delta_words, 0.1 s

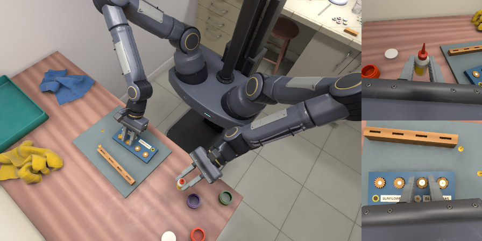R -168 794 370, -26 86 -44, -86 0 51, 24. L 43 704 180, -76 44 -48, -54 0 84, 26. Base. Camera 841, 5 86 50, 100 -5 0

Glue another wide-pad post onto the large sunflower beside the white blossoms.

R left 2 up 8 away 1 L right 0 close 3 B500500500
